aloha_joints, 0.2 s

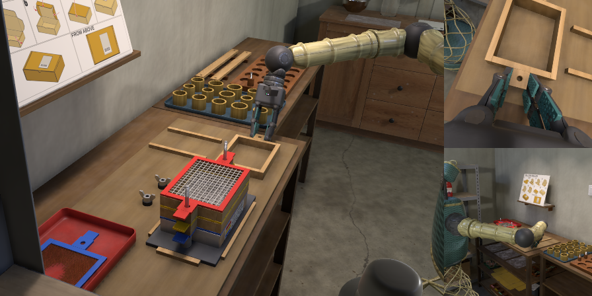R joints 91 69 83 110 -67 -65 -56, 676 -292 41, 0 50 -87, 100 1 0, 31. Torso joints 550. Base. Camera 357 951 675, 30 -83 -48, -93 -37 6
[1.584, 1.197, 1.443, 1.913, -1.176, -1.139, -0.977, 0.28, 0.550, 0.000, 0.000, 0.000]

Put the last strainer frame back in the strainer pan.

[1.592, 1.200, 1.454, 1.915, -1.168, -1.155, -0.971, 0.00, 0.548, 0.000, 0.000, 0.000]
